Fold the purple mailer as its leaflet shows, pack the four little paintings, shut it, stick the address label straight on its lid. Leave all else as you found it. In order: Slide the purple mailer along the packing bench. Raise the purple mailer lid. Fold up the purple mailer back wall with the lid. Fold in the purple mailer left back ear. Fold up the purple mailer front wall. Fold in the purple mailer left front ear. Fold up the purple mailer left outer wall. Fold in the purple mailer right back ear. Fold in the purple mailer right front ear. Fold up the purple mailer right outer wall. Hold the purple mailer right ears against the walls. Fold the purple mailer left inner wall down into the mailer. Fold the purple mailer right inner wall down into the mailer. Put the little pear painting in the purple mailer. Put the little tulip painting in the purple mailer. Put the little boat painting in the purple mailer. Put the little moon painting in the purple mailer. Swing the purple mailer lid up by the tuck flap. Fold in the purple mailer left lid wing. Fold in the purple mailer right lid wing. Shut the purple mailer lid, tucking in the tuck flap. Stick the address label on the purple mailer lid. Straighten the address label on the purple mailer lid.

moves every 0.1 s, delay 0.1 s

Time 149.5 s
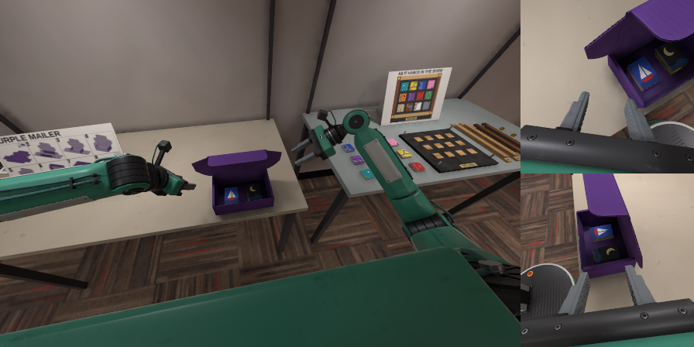C550 R529610363425566496489493599050e618616298 L435618340518583553585514449050e347556262

R491493516508499485500 L490484505500518504500
R491493516508499485500 L495487509500518504500
R491494516509500484500 L500491513500517503500
R492494515508500485500 L502493516500517503500
R495496509505500491500 L503494517500518504500e508493518
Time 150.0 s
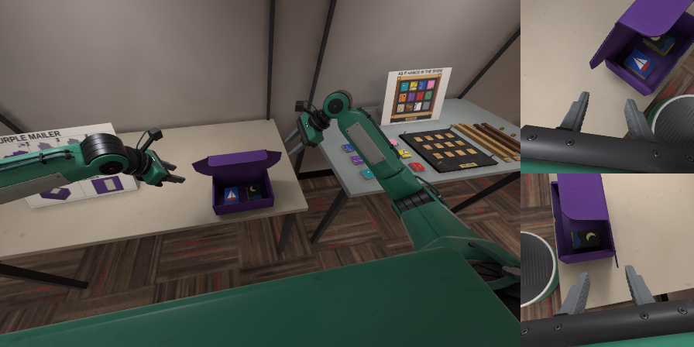C550 R524607372448585507484482597050e611607312 L430610343529585544563518424050e345551258

Re495497506 L504494517500518504500e509493519
R501499499 L505494517500518503500e510497520
R501499498500500500500 L504494517500518503500e510498519
L503494517500518504500e512498522
L503495516500516504500e511499520
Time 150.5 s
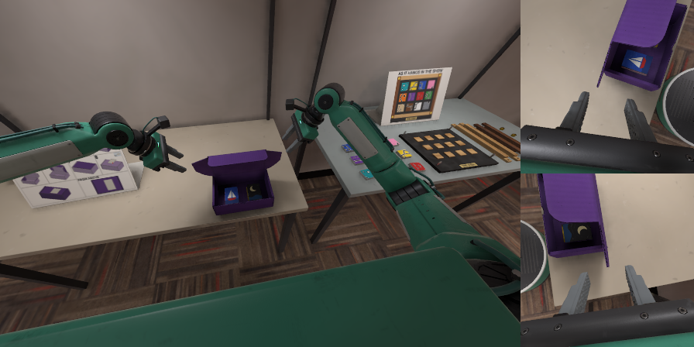C550 R523606375455589511482479596050e609604316 L432607353537587533533521408050e349548267

L503496509500510502500
hold
L500498499
hold
hold
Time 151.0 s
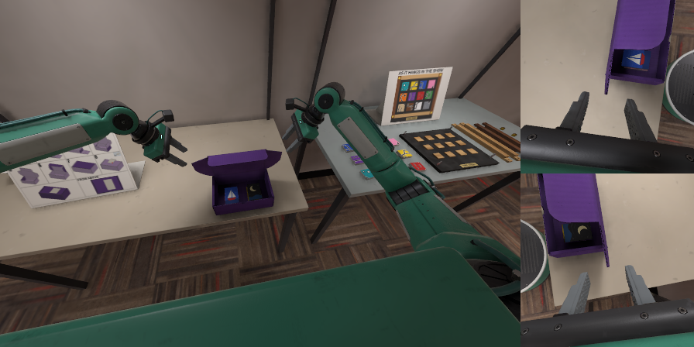C550 R523606375455589511482479596050e609604316 L432606358538589526518521404050e352548272

hold
R501500500 L501500499
L501500499
hold
hold
R494513500500501500494 L506513502500498500494
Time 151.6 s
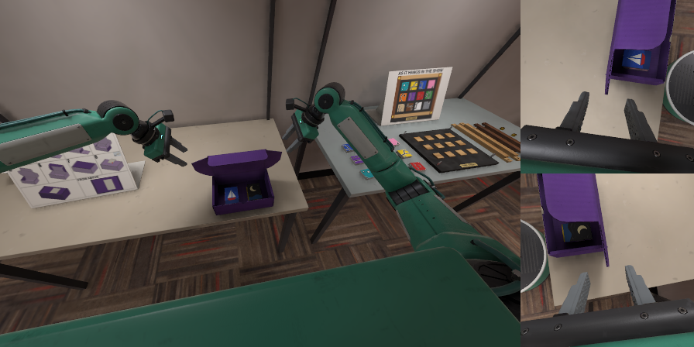C550 R523606375455589511482479596050e609604316 L432606358538588527518521404050e352548272

R487527502 L513528506501495499500
R484534504500501501500 L516534508501495499500
R485530504 L514531508500497499500
R491518501500501500500 L509518504500498500500
R497505499 L504505500
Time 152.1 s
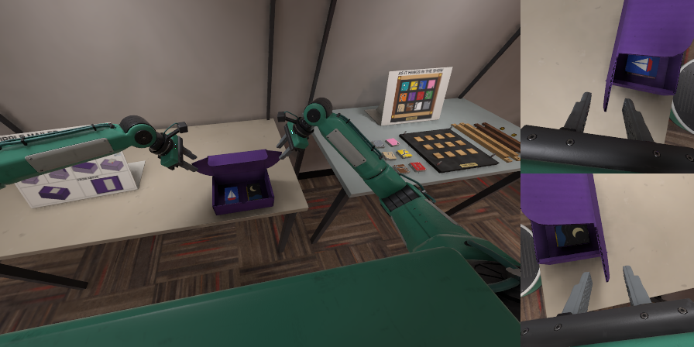C550 R517619376455588511484479596044e606610314 L438619361538588529523521405044e355553278

hold
R501499498501500500460 L500499498500500500460
R500499499501500500460 L500499499500500500460
R500499499500500500464 L500499500500500500468
hold
